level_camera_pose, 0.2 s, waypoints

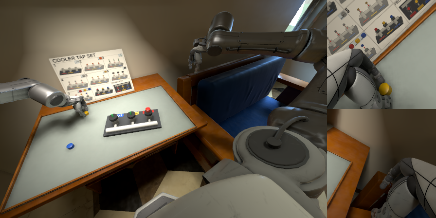R 169 275 601, 0 100 0, -24 0 97, 29, tips 14 20 134, 17 82 135, 7 47 80, -11 43 71. L -472 475 456, 0 100 0, 27 0 -96, 17, tips 15 -27 134, 16 -73 136, 7 -48 80, -11 -43 71. Base. Camera 503, 0 70 71, 100 0 0
R542569400500600500476500597029t500500500i500500500m500500500r500500500 L382619364500600500527500404017t500500500i500500500m500500500r500500500 B500500500

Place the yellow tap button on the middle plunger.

Rt500499500r500500499 L382619364500600500527500404012t500496500i500506499
